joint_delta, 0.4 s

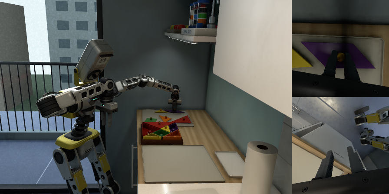R joints 115 48 -87 123 -63 99 -5, 321 -160 222, -1 0 -100, -99 13 1, 31. L joints -60 105 25 45 -81 65 -102, 301 774 33, -14 35 -93, 94 35 -1, 16. Torso joints 420. Base. Camera 1060 -1064 697, -48 84 -27, 87 50 2

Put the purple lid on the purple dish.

R500500500500501501500500 L595503435513492528496484 B500500500
